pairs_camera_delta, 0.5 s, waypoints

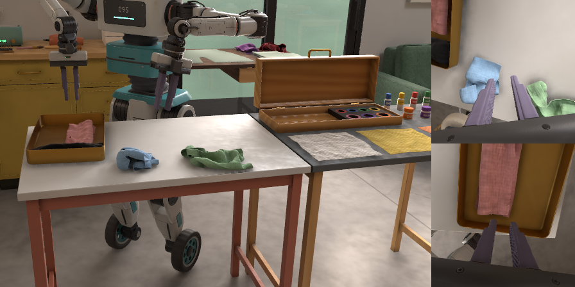R -532 -173 1833, -2 94 35, -98 5 -21, 25. L -175 -124 1638, -22 95 21, 81 6 59, 30. Base. Camera 618, 3 -94 -35

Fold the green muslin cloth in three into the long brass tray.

R: position x=+0 y=+0 z=+0 rotation rx=+0.0 ry=+0.0 rz=+0.1 | L: position x=+197 y=+31 z=+20 rotation rx=-9.1 ry=-16.2 rz=+5.3 | base forward=+0 left=+0 turn_left=+0.0
